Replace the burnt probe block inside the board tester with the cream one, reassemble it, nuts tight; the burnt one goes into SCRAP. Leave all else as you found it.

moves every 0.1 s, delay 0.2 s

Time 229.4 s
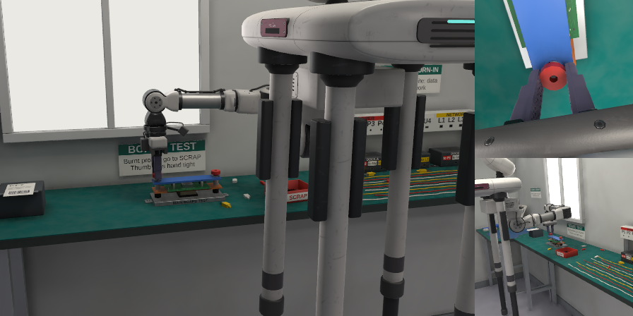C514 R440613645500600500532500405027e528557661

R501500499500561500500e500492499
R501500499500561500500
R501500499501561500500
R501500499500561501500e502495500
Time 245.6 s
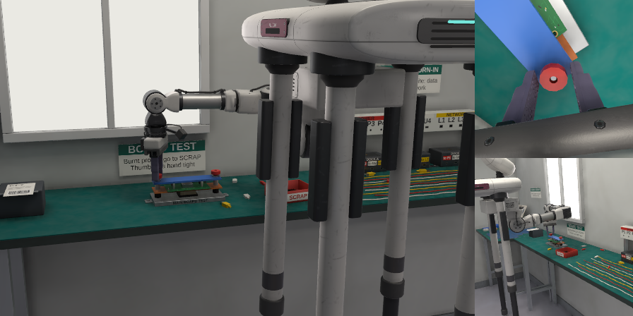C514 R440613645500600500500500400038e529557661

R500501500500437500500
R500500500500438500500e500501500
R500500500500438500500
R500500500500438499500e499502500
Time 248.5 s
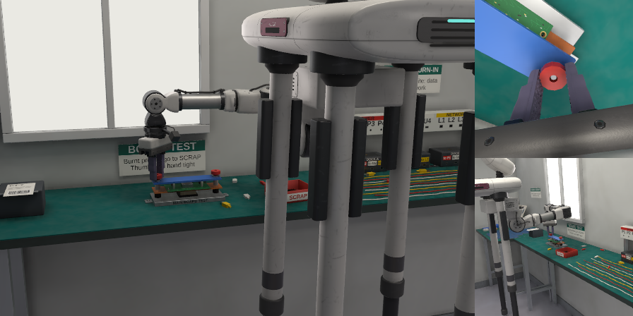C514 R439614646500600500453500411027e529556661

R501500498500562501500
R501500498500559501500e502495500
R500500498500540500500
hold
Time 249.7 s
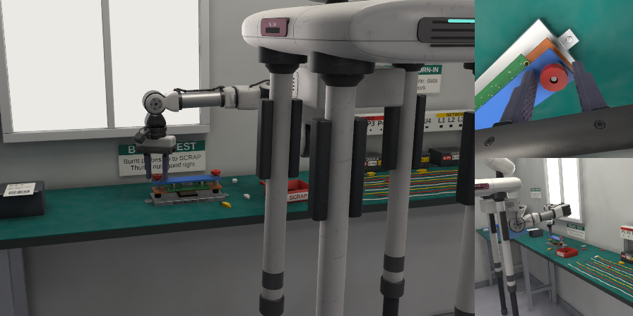C514 R440614645500600500402500521041e528553661

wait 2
R500494500500497500500
R500486499500495500500
R501475499500491500500
R501467498500487500528e503485498
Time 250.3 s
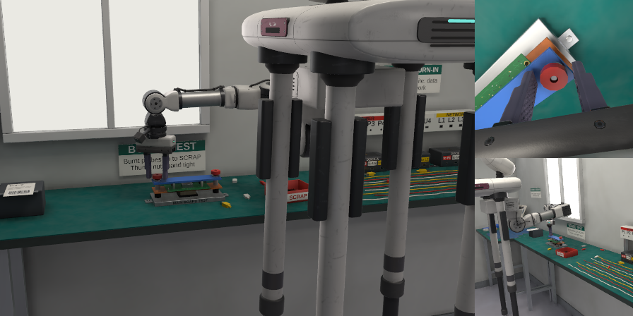C514 R440614645500600500402500521041e528552661

R502462493500482500500e502482497
R503463487499478500500e502484497
R505468481499475500500e500487497
R506474478500475500500
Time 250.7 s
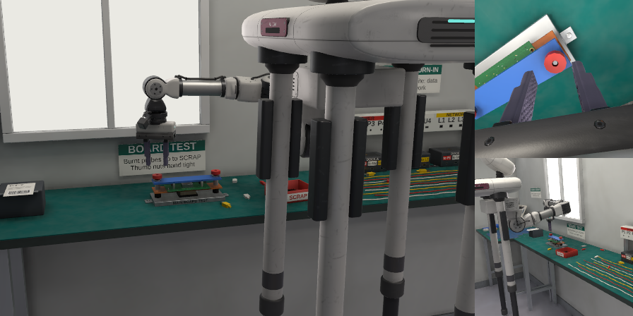C514 R440603645500600500400500507041e529547660

R507479476500476499500
R506484478500478499500
R505489483500484500500
R503493489500489500500
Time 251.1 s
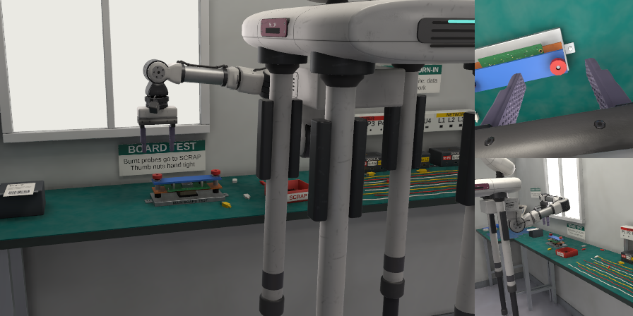C514 R442590636500600500405500470069e529543659

R502496495
hold
R500500500500500500500
hold
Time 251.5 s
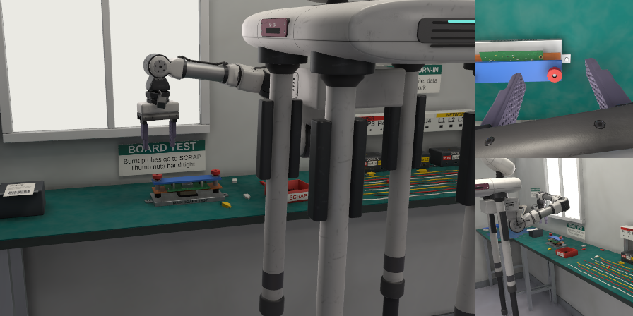C514 R444586631500600500412500453069e529542659

hold
hold
hold
hold
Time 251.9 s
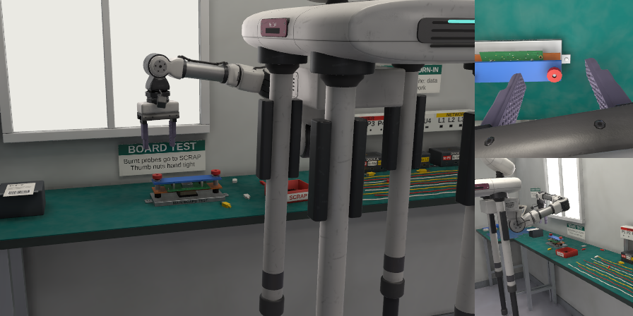C514 R444586631500600500412500453069e529542659

hold
hold
hold
hold
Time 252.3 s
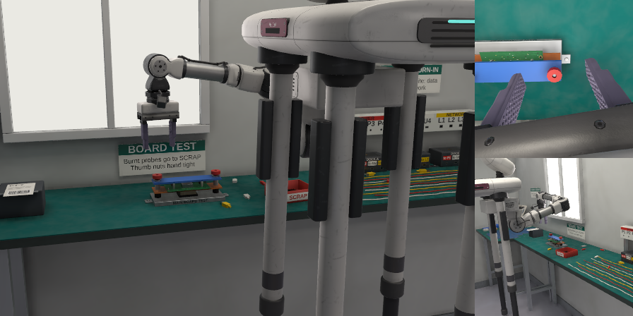C514 R444586631500600500412500453069e529542659

done
